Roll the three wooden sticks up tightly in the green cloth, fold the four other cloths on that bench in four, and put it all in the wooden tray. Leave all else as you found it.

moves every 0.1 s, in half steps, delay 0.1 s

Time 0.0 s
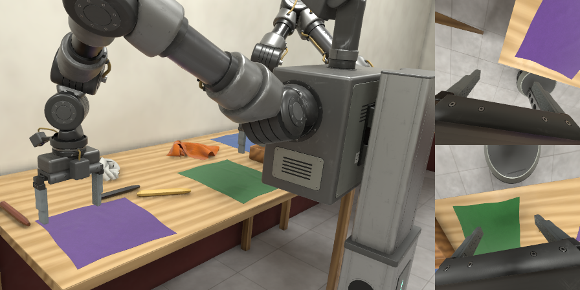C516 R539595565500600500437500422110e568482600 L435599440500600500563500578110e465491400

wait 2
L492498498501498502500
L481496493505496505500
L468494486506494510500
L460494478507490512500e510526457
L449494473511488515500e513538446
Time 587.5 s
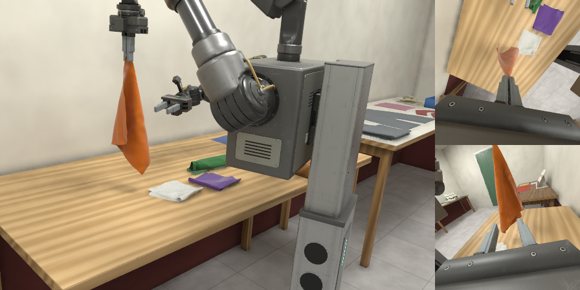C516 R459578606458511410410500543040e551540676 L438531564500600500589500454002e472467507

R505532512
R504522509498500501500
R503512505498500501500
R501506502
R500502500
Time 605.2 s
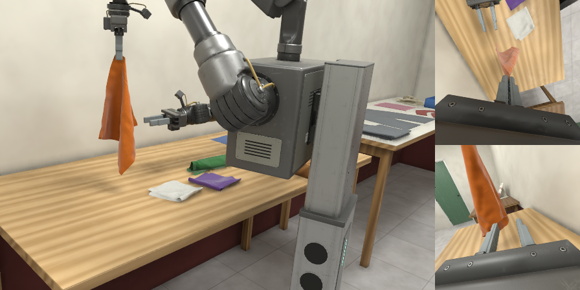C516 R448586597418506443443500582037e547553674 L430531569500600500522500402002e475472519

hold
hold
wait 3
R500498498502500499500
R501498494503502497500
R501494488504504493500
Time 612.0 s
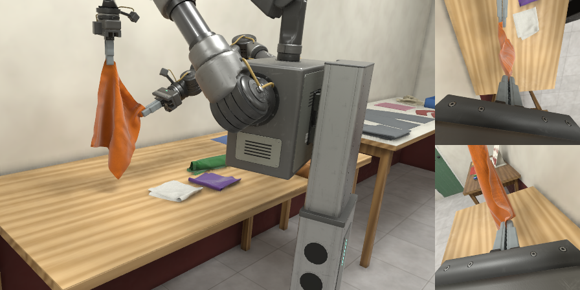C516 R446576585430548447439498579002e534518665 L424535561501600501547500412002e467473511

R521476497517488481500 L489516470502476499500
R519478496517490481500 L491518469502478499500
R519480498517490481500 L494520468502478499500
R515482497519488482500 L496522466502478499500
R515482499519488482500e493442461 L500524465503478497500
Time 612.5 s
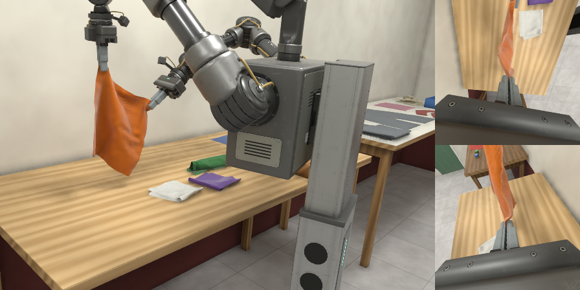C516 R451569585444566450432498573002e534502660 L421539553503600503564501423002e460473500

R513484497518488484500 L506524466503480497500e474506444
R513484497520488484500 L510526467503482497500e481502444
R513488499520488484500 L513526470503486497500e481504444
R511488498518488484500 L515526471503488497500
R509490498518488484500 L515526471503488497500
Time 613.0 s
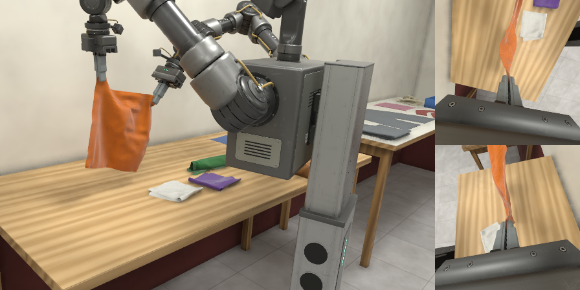C516 R455565584459581457424496565002e532490650 L423545545504600506576501435002e453474485

R507490498520488484500 L515526471503488497500
R507490498520488484500 L515526471505488497500
R507490498520488484500 L515526471505488497500
R509490498520488484500 L515528471503486497500
R509490498520488486500 L515528471503488497500
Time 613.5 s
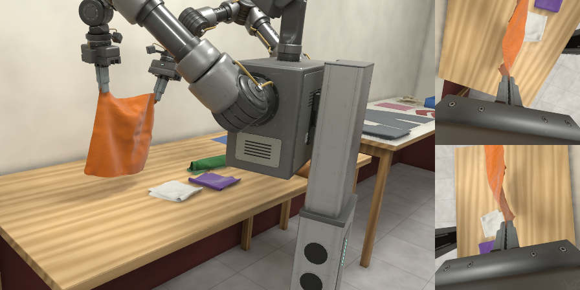C516 R457563584475591468417497556002e528481638 L427552538506599510583501444002e448478472

R506492499518490486500 L515524473503488497500
R506492499517490488500 L514522477503490497500
R507494498515492489500 L513518481502492499500
R504494499510494492500 L510514484502494499500
R502496500508496494500 L507510489
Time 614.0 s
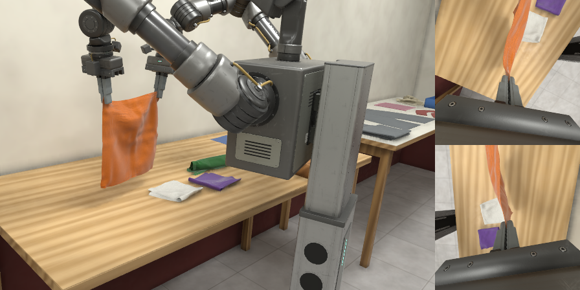C516 R459561584488598481412499548002e524475625 L430558531507599513588500452002e444483462

R502498500 L503506495500496500500
R502500500502498499500 L502502499
hold
hold
hold
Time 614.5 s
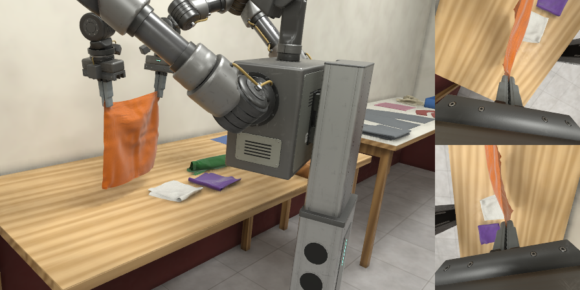C516 R459560584492598485411500546002e523474622 L431560530507599514589500454002e443484459

hold
hold
hold
hold
hold
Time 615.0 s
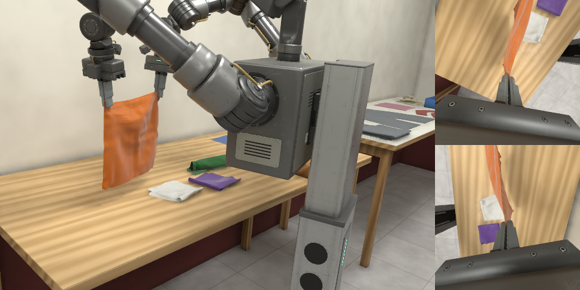C516 R459560583492598485411500546002e523474622 L431560530507599514589500454002e443484459

R500504500 L500504500
R500510502 L500510500
R497520503 L498522500
R497530505 L494530501
R495538505 L491538502e489514503
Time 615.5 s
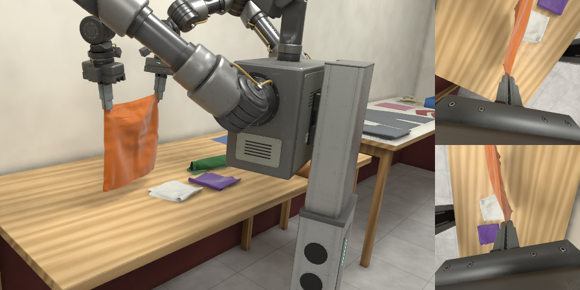C516 R459563584492598485411500546002e522475622 L431563530507599514589500454002e443485459

R490542506 L489542503
R484540508 L486540507
R479538511 L481538510
R473532516 L474534514
R469528517 L467530517
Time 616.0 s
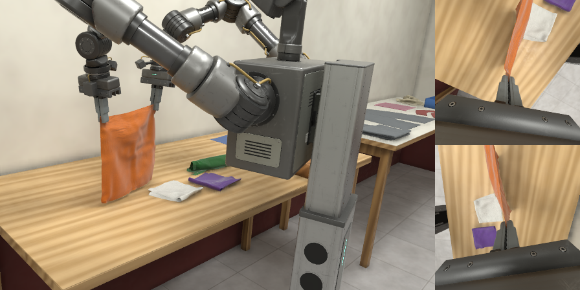C516 R455573586492598485411500546002e517480623 L427573531507599514589500454002e439490462

R467526517 L465526518
R467526517 L467526517
R469526517 L469526517
R469526517e477532503 L469528517
R469528517e475534502 L469528517
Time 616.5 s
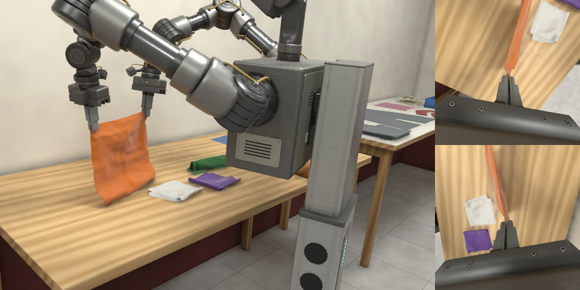C516 R447580590492598485411500546002e511487622 L418580536507599514589500454002e436495468

R469528517e476534498 L469528517
R469528517e476536498 L470528515
R470528515e475540500 L470528515
R469528517 L467528517
R469528517 L467528517
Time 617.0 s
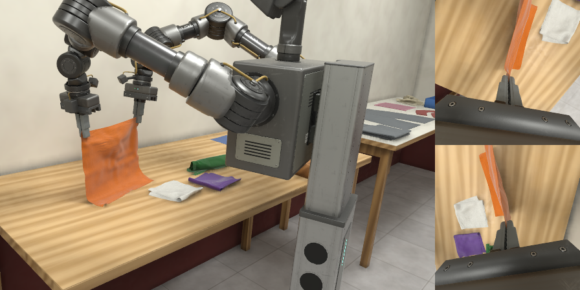C516 R439587594492598484411500546002e505496623 L410587540507599514589500454002e433500475

R467528519 L467528517
R467526517 L467526517
R467526517e475542492 L469526517
R467526517 L467526517e492532531
R469528517 L469528519
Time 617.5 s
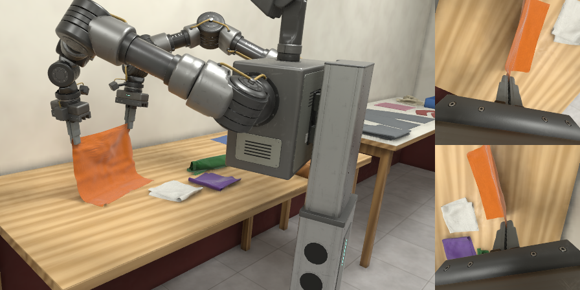C516 R430594599492598484411500546002e499504620 L402594544507599514589500454002e431506483

R469526517 L467528517
R470524515e478542482 L470526515
R472522514 L474522514
R479520511 L478518513
R483514510 L481514510
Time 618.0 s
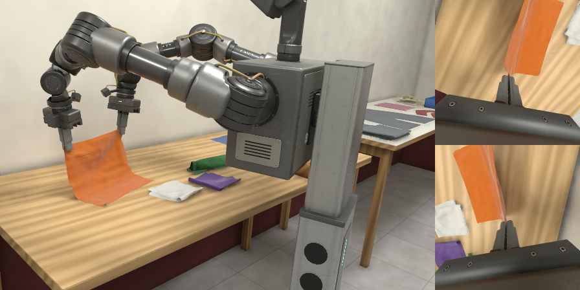C516 R423600603492598484411500546002e493515616 L394600548507599514589500454002e431514491

R488508507 L488510505e498520516
R493506502 L493504502e496518507
L498502501
hold
L500500500
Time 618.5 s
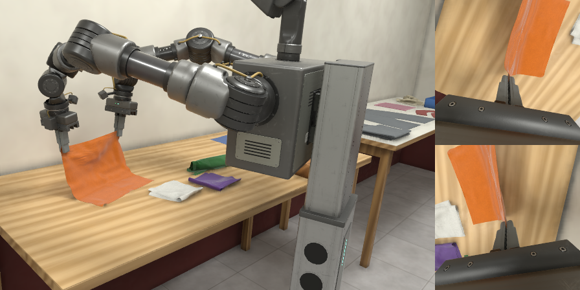C516 R420602604492598485411500546002e491518613 L392602549507599514589500454002e430518495

hold
hold
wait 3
R502502499 L504502499
R507506498 L507506496
R516512494 L514512493
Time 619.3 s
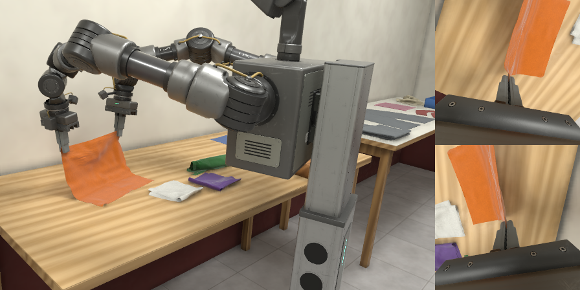C516 R421602604492598485411500546002e491518614 L392602549507599514589500454002e430518495

R521516491501500502500 L521516491501500502500
R528520488503500505500 L528520486503500505500
R532520487504500509500 L531520483506500510500
R533518483507500514500 L533518483507500512500
R531516481508500516500 L533516483508500516500
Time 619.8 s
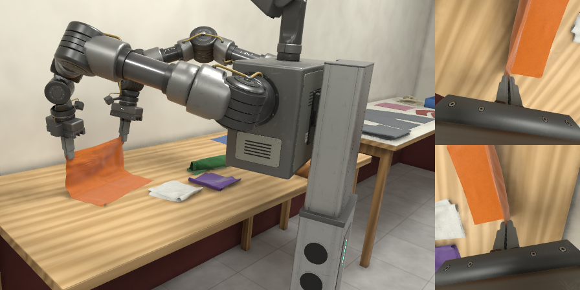C516 R427607601487598487411494546002e496516623 L398607546502599516589506454002e427519482

R531518481508500516500 L533518483508500516500
R533520483508500516500 L532518485508500516500
R532520485507500514500 L530522485509500515500
R530520485507500514500 L530520485509502515500
R529522484507498514500 L529522482509502515500e498510465
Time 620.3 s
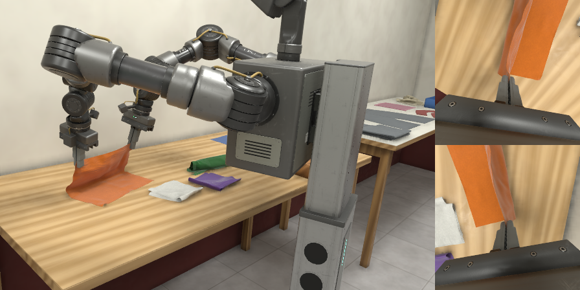C516 R434611597474596494413480546002e499515630 L406611543489597523587520455002e426521471

R529524484509498515500 L529524484507500514500e499508471
R528526486509500515500 L526526486507500514500
R526528488508500516500 L526528488509500515500
R526532488506500516500 L526530488509500515500
R524532487507500514500 L524532487509500515500
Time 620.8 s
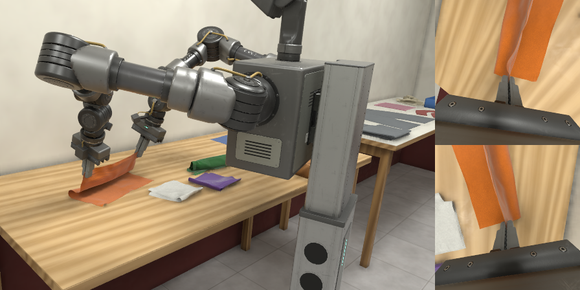C516 R442619593461592501417464543002e500518632 L413619539476592530583536457002e425526463

R521532489509500515500 L521532489509500515500
R521534489509500515500 L521534489507500514500
R519534490507500514500e488544497 L521534489507500514500
R519534490505500512500e493550504 L517534490505500514500
R516534492505500512500e493550502 L516534492505500512500
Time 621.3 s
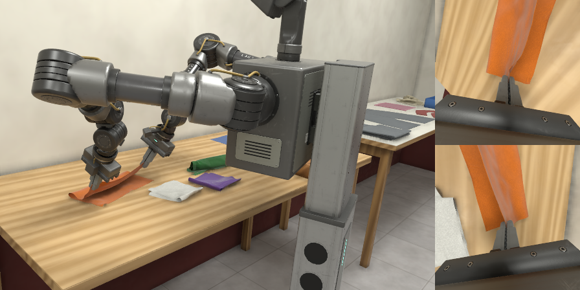C516 R446626591451587506422453541002e497524630 L418626536466587535578547460002e425533460

R514532493506500510500 L514532493506500510500
R512526495504500507500 L512526495504500507500
R510520494504500507500 L510522494503500505500
R505514497 L507514498501500504500
R504510499e501520504 L504508499501500502500
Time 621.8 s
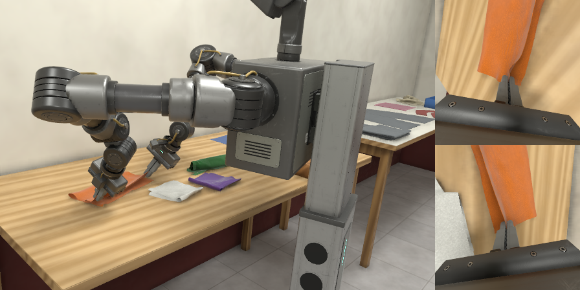C516 R450633589444582509426445538002e495533629 L421633534459583539574555462002e424542459

Re502516509
hold
hold
hold
R500498500500500500518 L500498500500500500518
hold
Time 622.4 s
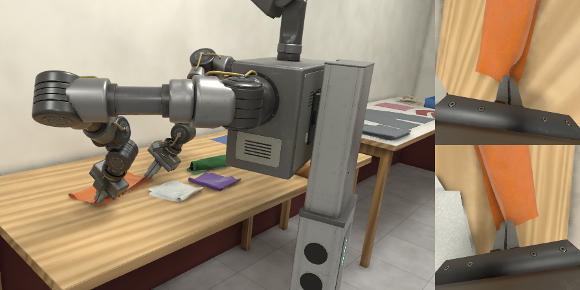C516 R450635589443582510426444538002e496536630 L422635534458582539574556462002e425543458

hold
hold
R502498500 L500496498
R504492499 L502492499
R506482499 L505482497e501478504
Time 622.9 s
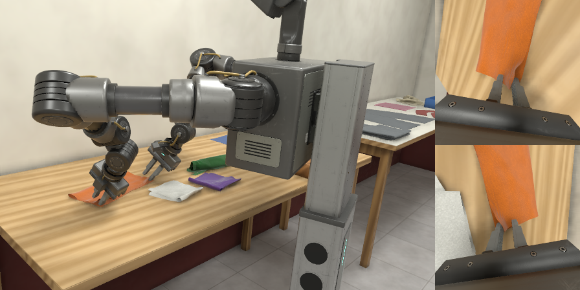C516 R450634589443582510426444538020e496535630 L422634534458582539574556462020e425542458

R507476498 L505476495
R509474498 L505480495
R509476496 L507488498
R515466491500504500500 L507486498
R516454485499508498503 L509478496
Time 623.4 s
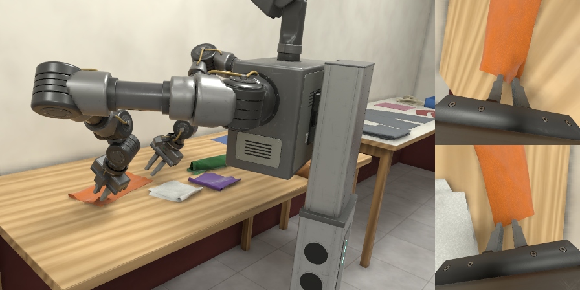C516 R452629588443582510426444538020e496531630 L423630533458582539574556462020e425538458

R509456482493518494500 L512472493
R493466478490528491504 L515470489
R482482481488534489500 L515468489499500498500
R476492482486534488500 L512470486495500495503
R473496485486534488500 L510470484493498494500
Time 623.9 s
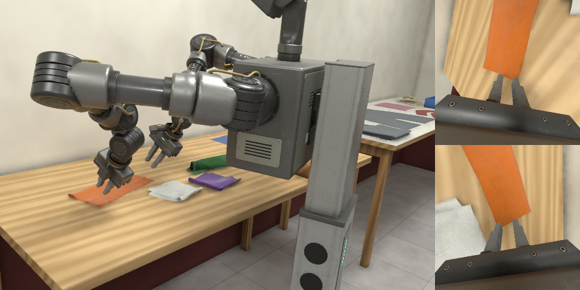C516 R453620584450585514432451554024e494523622 L426623531459582539574555462020e425533458

R475496486486534488504 L511470482492498492504
R475496486486534488500 L509472482490500491500
R475496484486534488500 L505474479488500489500
R473496485486534488500 L503476478489498487500
R473498485488534489504 L503476478489498487503
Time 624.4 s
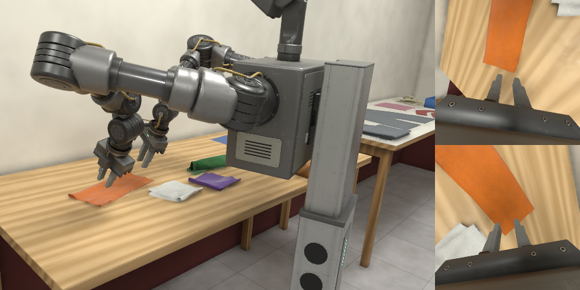C516 R446619580464592516447465578028e491524616 L428616527464588533578547458024e426523458

R473496485488534489500 L503476478489498487500
R475496484486534488500 L503476478488498489500
R475496484486534490500 L503476478490498489500e511466490
R475498486486536490503 L505476479489500487504
R475496486488534489500 L503476478489500487500
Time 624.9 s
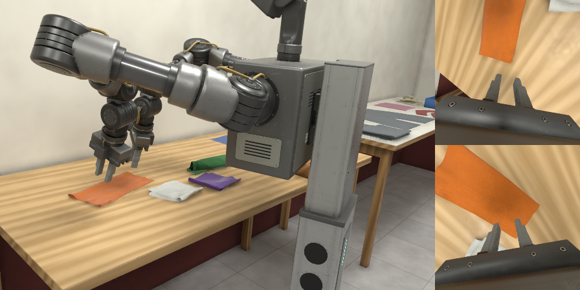C516 R439618576478597514471480593032e488527610 L429610521474594524583535456027e429515455

R473496485488534489500 L503478478489498487500
R473496485488534489500 L503478478488498489500
R475498486486534490504 L503476478488498489503
R477498486486534490500e492508457 L505476479489500487500
R477502486488536491500e492506447 L505476479489500487500
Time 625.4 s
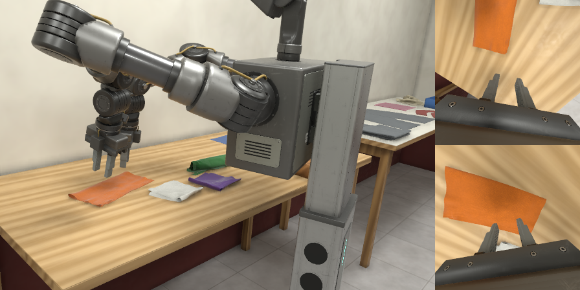C516 R433618572491599508499492600039e486531600 L430604515484598514586521454034e431508453

R478504482492536492500e492510447 L503478478488498489500
R480510483493536494500 L503476478490498489503
R483516484495534497500 L503478480490498489500
R489518487496532499500e500522467 L504480483490500489500
R492514492498522500500e499504479 L503484486492500490500
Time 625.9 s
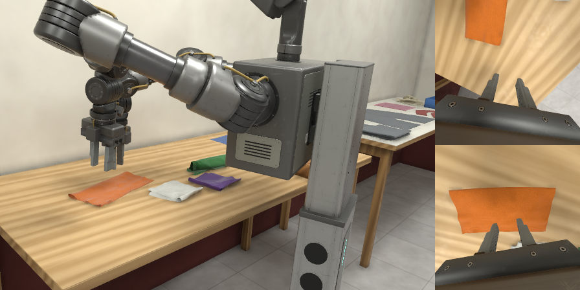C516 R427620568499600501532500595039e484536586 L431598509495600504589507454037e434503451

R497506497498512500500e502490492 L503486488494498492500
R500502498 L502492492
L500496498498500500500
L500500500
hold
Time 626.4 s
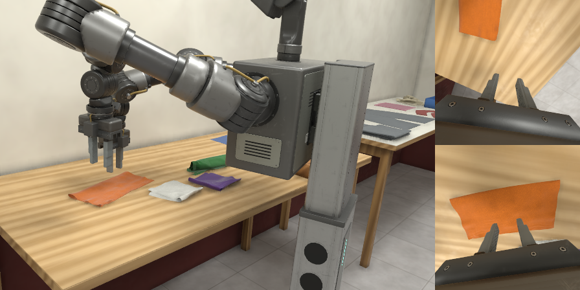C516 R426622567500600500540500592039e484535585 L432596507499600501589501454037e434502450

hold
hold
R501500502
R502500507 B500500502
R504500509500502500500 L501500496 B500500506
R504498509 L503500488500498500500 B500500511
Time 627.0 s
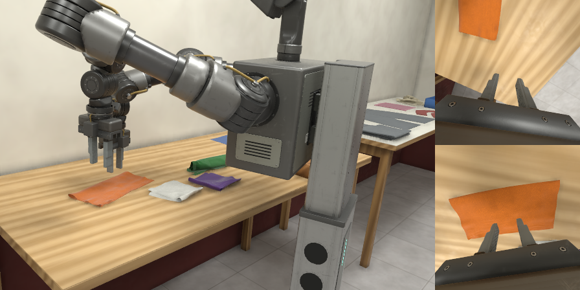C516 R426622567500600499539501592039e484535586 L431596507499600500589501454037e434502450

R505498512502502500500 L503500480500496500500 B500500515
R506500516502504500500 L503500478500496500500 B500500518
R507500520500506500500 L502500482500496500500 B500500520
R509500529500506500500 L502500490 B500500520
R510500533500506500500 L501500496 B500500519
